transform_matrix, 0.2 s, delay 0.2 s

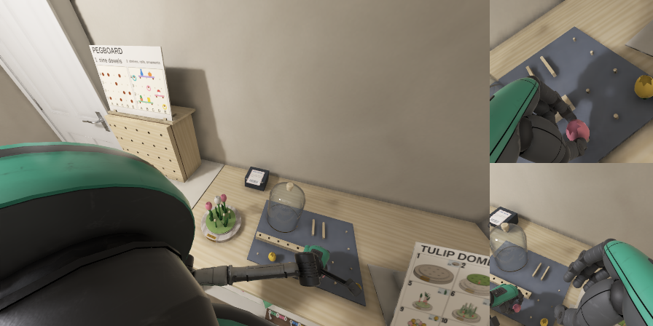R 421 -161 480, -18 38 -91, 91 42 -1, 30, tips 15 24 125, 21 69 126, 4 70 125, -12 70 122, -28 72 109. L 403 4 63, 4 -24 -97, -99 -16 0, 10, tips 15 -30 125, 15 -65 125, 7 -44 64, -10 -41 57, -21 -41 52. Base. Head 42 38. Camera 66 57 716, 58 53 -62, 67 -74 0
right matrix: -0.379 0.907 -0.181 0.421 0.825 0.420 0.378 -0.161 0.419 -0.006 -0.908 0.480; gripper: 0.030; thumb: 0.015 0.024 0.125; index: 0.021 0.069 0.126; middle: 0.004 0.070 0.125; ring: -0.012 0.070 0.122; little: -0.028 0.072 0.109
left matrix: 0.156 -0.987 0.042 0.403 -0.956 -0.162 -0.243 0.004 0.247 -0.002 -0.969 0.063; gripper: 0.010; thumb: 0.015 -0.030 0.125; index: 0.015 -0.065 0.125; middle: 0.007 -0.044 0.064; ring: -0.010 -0.041 0.057; little: -0.021 -0.041 0.052
base: 0.000 0.000 0.000
head: 0.733 0.665

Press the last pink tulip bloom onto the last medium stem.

right matrix: -0.379 0.907 -0.181 0.420 0.825 0.420 0.378 -0.161 0.419 -0.006 -0.908 0.480; middle: 0.004 0.069 0.125
left matrix: -0.014 -1.000 0.001 0.407 -0.969 0.013 -0.245 0.070 0.245 -0.004 -0.970 0.113; gripper: 0.000; thumb: 0.016 -0.041 0.121; index: 0.017 -0.053 0.122; middle: 0.007 -0.044 0.063; ring: -0.010 -0.042 0.056; little: -0.021 -0.042 0.051
